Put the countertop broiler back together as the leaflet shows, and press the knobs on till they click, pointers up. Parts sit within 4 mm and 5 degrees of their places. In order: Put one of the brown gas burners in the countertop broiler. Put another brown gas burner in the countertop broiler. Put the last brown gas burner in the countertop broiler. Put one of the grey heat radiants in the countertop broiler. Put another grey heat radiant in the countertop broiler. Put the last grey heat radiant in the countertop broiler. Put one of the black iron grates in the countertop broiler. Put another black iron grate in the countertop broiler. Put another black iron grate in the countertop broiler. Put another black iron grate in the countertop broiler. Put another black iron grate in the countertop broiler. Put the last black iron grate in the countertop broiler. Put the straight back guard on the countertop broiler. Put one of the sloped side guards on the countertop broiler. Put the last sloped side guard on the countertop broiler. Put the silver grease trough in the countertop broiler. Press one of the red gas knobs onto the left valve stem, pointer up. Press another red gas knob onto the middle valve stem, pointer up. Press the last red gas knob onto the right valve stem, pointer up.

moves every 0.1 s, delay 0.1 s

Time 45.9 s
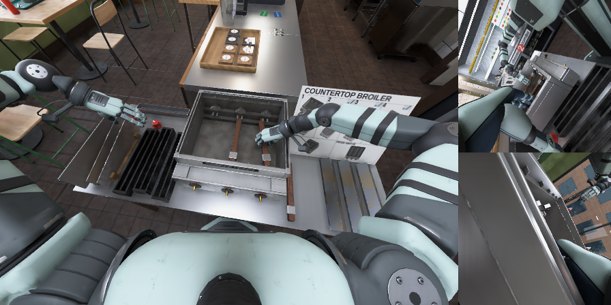C560 R542644341496599515400496498018t511525604i518555605m504555604r489555603e609565290 L421600336512598516402509518081t513510603i518411604m503411605r489410602e408528281 E500560

R501498498e498503501
R501490498
R500482498
R500474498
R500472498
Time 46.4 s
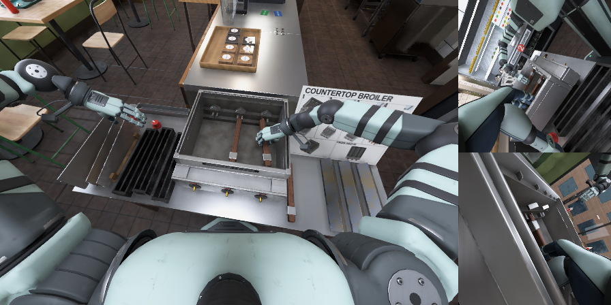C560 R542638340496599514400496498018t512525604i518556605m504556604r489555602e610563287 L421600335512598515402509518081t513510603i518411604m503411605r489410602e408527280 E500560

R501474498
R500475499t505535481r501494498
R500475499
R500476499
R500477498
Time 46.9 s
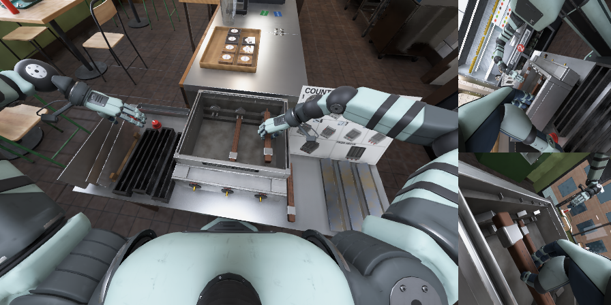C560 R542626340496599514400496498018t514525604i518556605m504555604r489554602e611557285 L421600335512598516402509518081t513510603i518411604m503411605r489410602e408527280 E500560

R500484498
R500491499
R500496499
Rt502535481i499479492
hold
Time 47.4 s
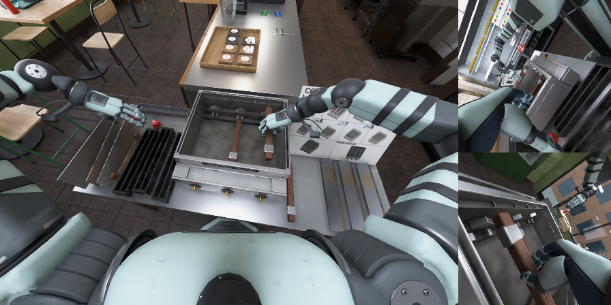C560 R542623340496599514400496498018t515526604i517556605m504555604r489554602e611556285 L421600335512598516402509518081t513510603i518411604m503411605r489410602e408527280 E500560

hold
R500506498500500501500
R500516499500501502500t501534481i501478491r500496499
R500522499500502503500e502518503
R500522500501502503500e503518502
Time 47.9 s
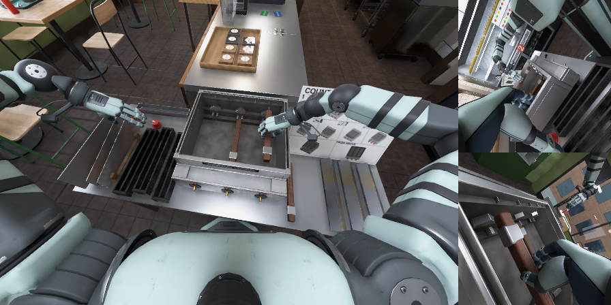C560 R542628340495599514400495499018t514526604i517557605m504555604r489553602e611558285 L421600335512598516402509518081t513510603i518411604m503411605r489410602e408527280 E500560

R500523499
R500522498
R499519498
R499515499
R500511499
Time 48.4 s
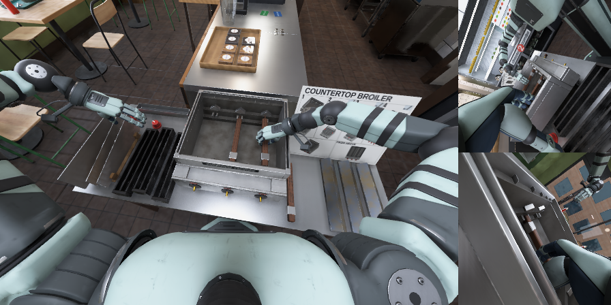C560 R542640340493599515400493500018t514526604i518556605m504556604r489554602e611565287 L421600335512598516402509518081t513510603i518411604m503411605r489410602e408527280 E500560

R500509498
R501509498
R501507499
R501508499500500501500
hold
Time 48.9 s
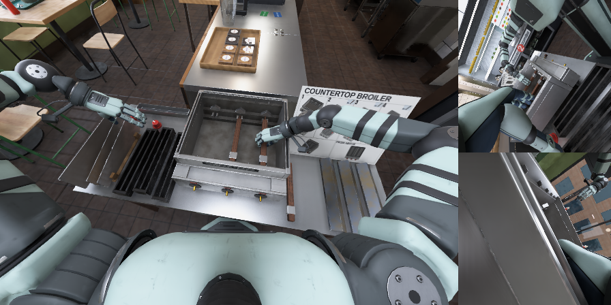C560 R542644342494599515400494500018t514526603i518557605m504556604r489554602e610567289 L421600336512598516402509518081t513510603i518411604m503411605r489410602e408528281 E500560

hold
Rt500534481r501495498
R500505498
R500499498
R500490498
R500481499
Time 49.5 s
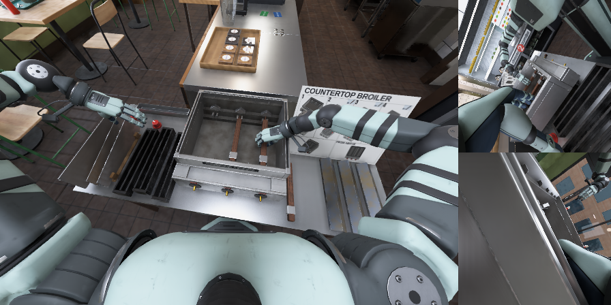C560 R542644341494599515400494501018t514526603i518557605m504556604r489554602e611566288 L421600336512598515402509518081t513510603i518411604m503411605r489410602e408528281 E500560

R500474498
R500473498
R500474498
R500475499
R500475499
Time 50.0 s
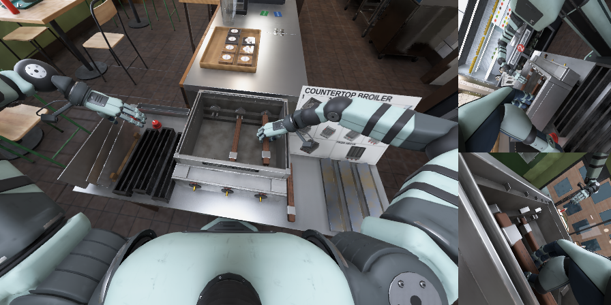C560 R542634341492599515400492501018t513526603i518557605m504556605r489555602e612562286 L421600335512598516402509518081t513510603i518411604m503411605r489410602e408527280 E500560

R500476498
R500478498e499496499
R499484498e498499501
R500491499e499499501
Re498497501
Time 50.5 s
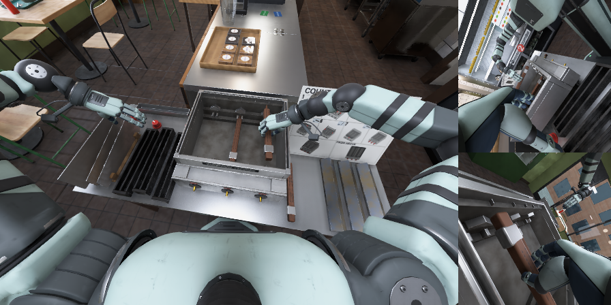C560 R542624340492599515400492501018t513526603i519557605m504556605r489555602e613559284 L421600335512598516402509518081t513510603i518411604m503411605r489410602e408527280 E500560

hold
hold
hold
R500506498500502499500
R500515498501504498500
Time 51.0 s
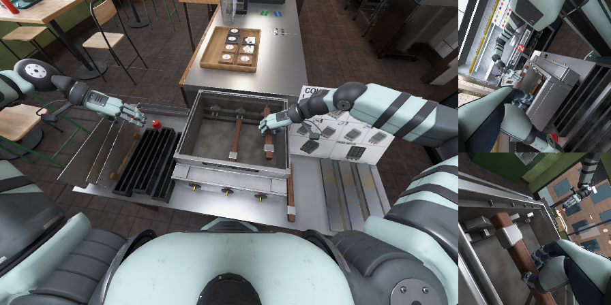C560 R542623341492599515400492501018t513526603i519557605m504556605r489555602e612558284 L421600335512598516402509518081t513510603i518411604m503411605r489410602e408527280 E500560

R500522497501504498500
R500522498502503498500
R500523498501502498500
R499521499
R500518499
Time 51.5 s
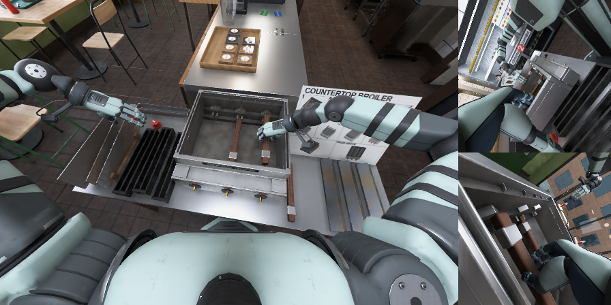C560 R542634340497599517400496506018t513526603i519557605m504556605r489555602e612562285 L421600335512598516402509518081t513510603i518411604m503411605r489410602e408527280 E500560

R500514499
R500511498
R500508498
R500507499
R500506499
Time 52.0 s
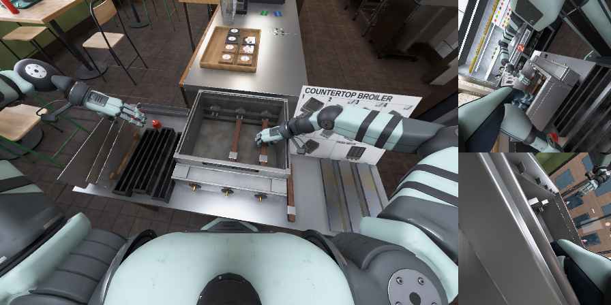C560 R542643340497599517400496506018t513526603i519557605m504556605r489555602e611565287 L421600335512598516402509518081t513510603i518411604m503411605r489410602e408527280 E500560

hold
R501502498500500501500
hold
hold
R501502499t500519493i499489497m500495498r500497499
Rt501500500i500499500m500499500r500499500
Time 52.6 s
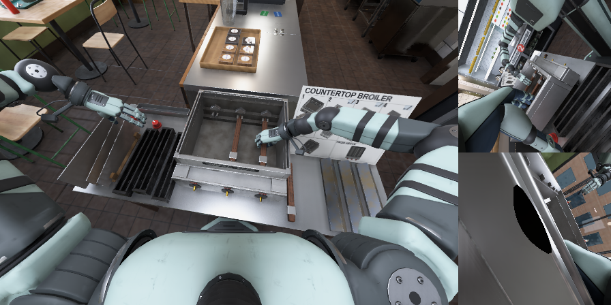C560 R542645341499599516400498506018t513526603i519557605m504556605r489555602e610565288 L421600336512598516402509518081t513510603i518411604m503411605r489410602e408528280 E500560

Rt500499500i500501500m500501500r500501500
hold
Ri500501500m500501500r500502500
Rt500500499i500501500m500502500r500502500
Rt500496499i500505500m500505500r500505500
Rt500492500i500506500m500506500r500506500
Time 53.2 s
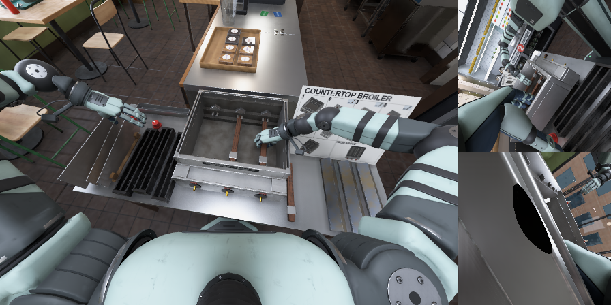C560 R542645341498599517400497506024t513522604i519559606m504559605r489558602e611566289 L421600336512598516402509518081t513510603i518411604m503411605r489410602e408528281 E500560

Ri499503500m500504500
Rt500496501m500501500
R501500499t500499501e502505499
R501491498e503500497
R501478498t500501500e505493494
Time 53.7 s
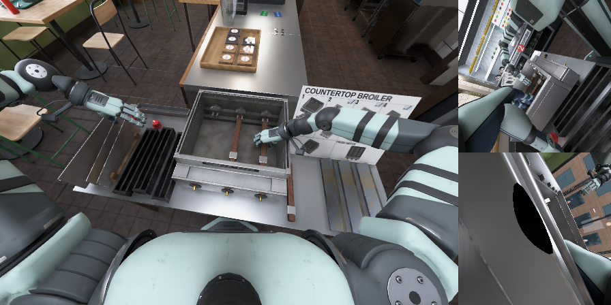C560 R542645341498599517400497506035t513515604i518563606m504563605r489563602e611566288 L421600336512598516402509518081t513510603i518411604m503411605r489410602e408528281 E500560

R501462498e505485492
R501452498e503480492
R500446498e501476492
R502447495e502479490
R512454485499501500500e509485481
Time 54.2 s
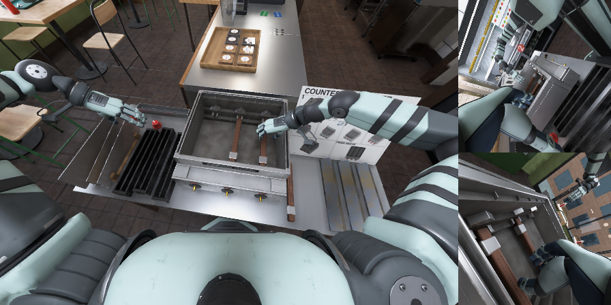C560 R542623340497598517400496507034t513516604i518563606m504563605r489563602e613556282 L421600336512598516402509518081t513510603i518411604m503411605r489410602e408528281 E500560

R523467472498501499500e517493472
R531482462497501499500
R535494457496501500500
R535501457496501500500
R535502457496501499500
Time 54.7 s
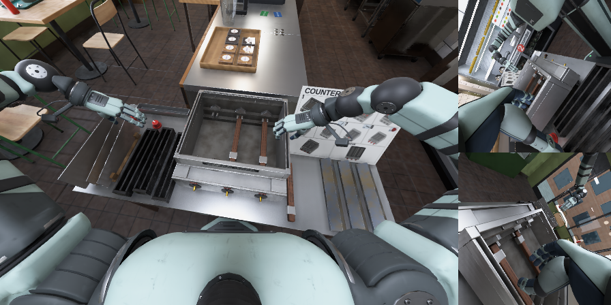C560 R556611324498599513400496509034t513516604i518563606m504563605r489563602e625559263 L421600336512598516402509518081t513510603i518411604m503411605r489410602e408528281 E500560

R535502457497502499500
R533505457497502499500
R525518461496501499500
R515533469496501499500
R504546478495502499500
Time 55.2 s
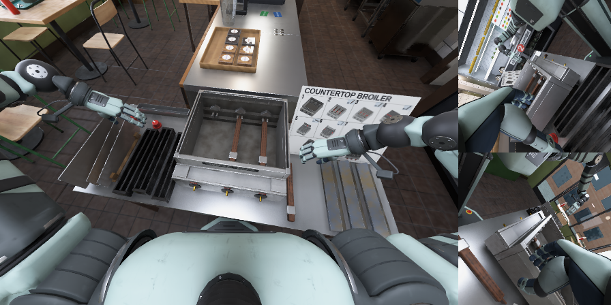C560 R570614304499600508401498512034t513516604i518563606m504563605r489563602e630571245 L421600336512598516402509518081t513510603i518411604m503411605r489410602e408528281 E500560

R496551484496502499500
R493553487497501499500
R493552487497501499500
R494544489498501500500
R496534491498501500500
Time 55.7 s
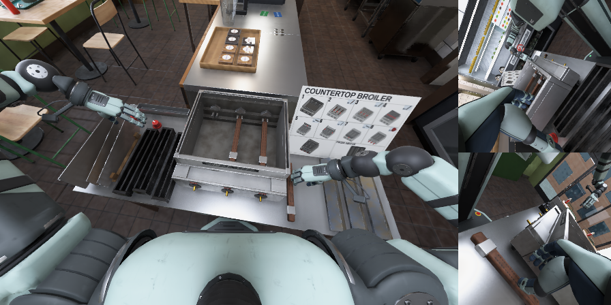C560 R570640295501600501401500514034t513516604i518563606m504563605r489563602e630577240 L421600336512598516402509518081t513510603i518411604m503411605r489410602e408528281 E500560

R498520495
R499508497
hold
hold
hold
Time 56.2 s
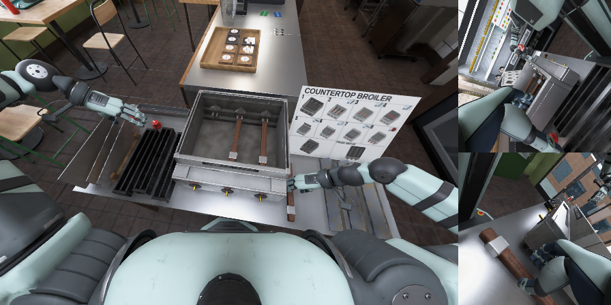C560 R569651292501600499401501515034t513516604i518563606m504563605r489563602e630577242 L421600336512598516402509518081t513510603i518411604m503411605r489410602e408528281 E500560

hold
hold
hold
R499500500
hold
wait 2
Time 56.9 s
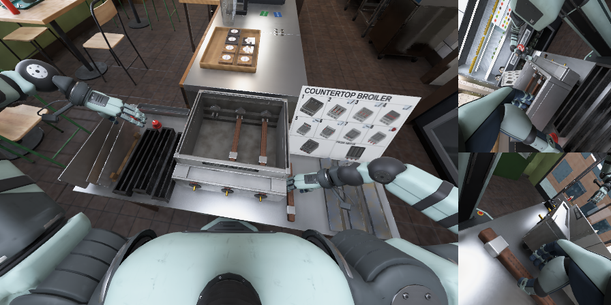C560 R568651293501600499401501515034t513516604i518563606m504563605r489563602e630577242 L421600336512598516402509518081t513510603i518411604m503411605r489410602e408528281 E500560

R497508500
R494516501500501500500
R495519501
R497517500
R499515499
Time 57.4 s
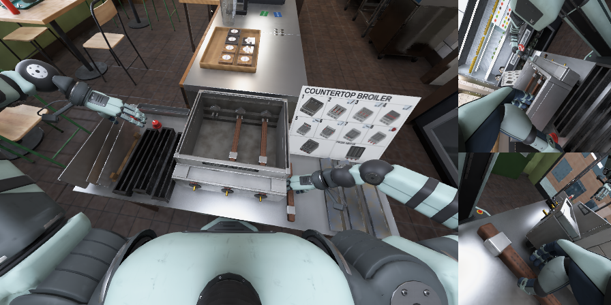C560 R567657293501600499401501516034t513516604i518563606m504562605r489563602e630576246 L421600336512598516402509518081t513510603i518411604m503411605r489410602e408528281 E500560

R499512499
R499507499
R499502499m500502501
hold
Rm499502500
Rt500501500i500498500m500498500r500498500
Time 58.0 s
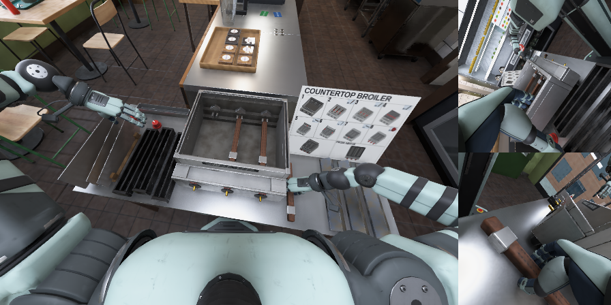C560 R567661293500600499401501516034t513516604i518563606m503562606r489563602e629575250 L421600336512598516402509518081t513510603i518411604m503411605r489410602e408528281 E500560

Rt500505500i500494500m500494500r500494500
Rt500508500i500491500m500491500r500491500
Rt500510501i500489500m500489500r500489500
Ri500494500m500494500r501494500
Rt500506498i500496498m500497498r501498499
Rt502522491i499488495m500494496r501495498
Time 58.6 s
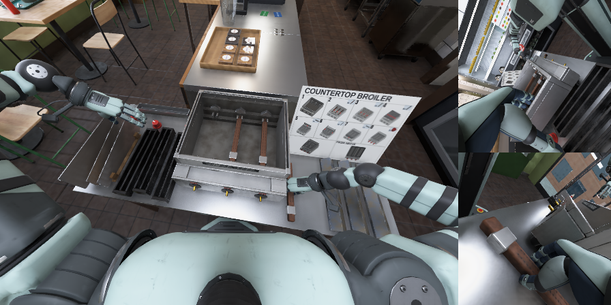C560 R566661293501600499401501516020t513521606i518554606m503554607r489554603e629575250 L421600336512598516402509518081t513510603i518411604m503411605r489410602e408528281 E500560

Rt504535483i499481492m501489495r500494498
Rt505538480i499478490m501488494r500494498
Rt505538480i500477490m501487494r501493498
hold
hold
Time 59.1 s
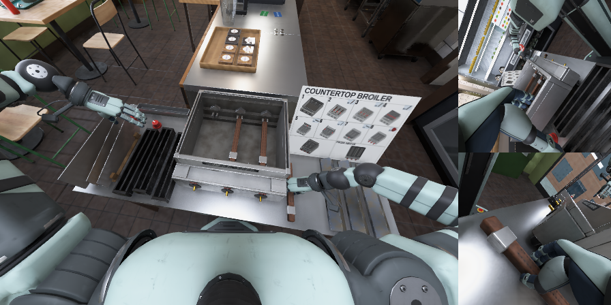C560 R566661293501600499401501516018t513523604i518553605m504554605r489554603e629575250 L421600336512598516402509518081t513510603i518411604m503411605r489410602e408528281 E500560

hold
R501490500
R502480500
R502470501
R502460504t501537480i503475489m500488495
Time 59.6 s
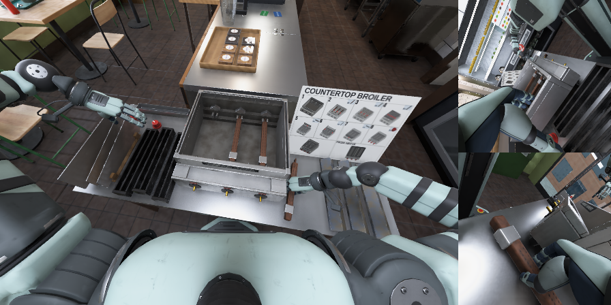C560 R567658293501600499401501516017t516524604i513554605m504553605r490550602e629575247 L421600336512598515402509518081t513510603i518411604m503411605r489410602e408528281 E500560

R502453508
R503450511t498536481r500498499
R504449513i499476489
R504448513
R503448513
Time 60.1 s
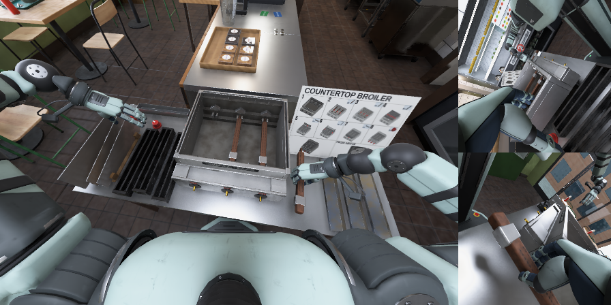C560 R569636298500600499401501516017t516524604i518554606m504553605r490552602e630575244 L421600336512598516402509518081t513510603i518411604m503411605r489410602e408528281 E500560

R500450514
R489456518
R476464523
R465478525t498537481i501475489e488471537
R458489525
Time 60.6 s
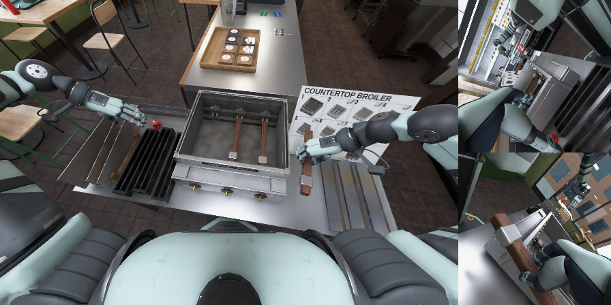C560 R563612309501600499401501516017t516524604i516554605m503553605r490551602e626560257 L421600336512598516402509518081t513510603i518411604m503411605r489410602e408528281 E500560

R455497524500501500500
R454498524501501500500
R454498523
R454497522
R454497522
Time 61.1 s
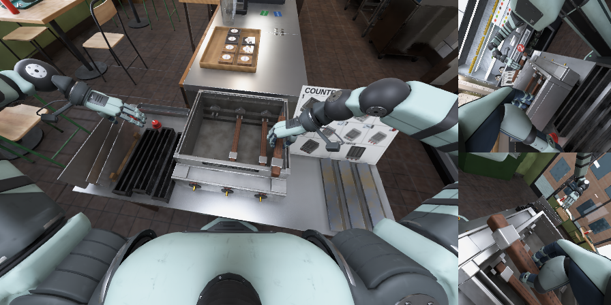C560 R542611321501600499401501517017t514523604i517554605m503553605r490552602e617551274 L421600336512598516402509518081t513510603i518411604m503411605r489410602e408527280 E500560

R454497523
R454497523t499537481i500477490e462496536
R455497523e461499533
R455497523e458498530
R455497523
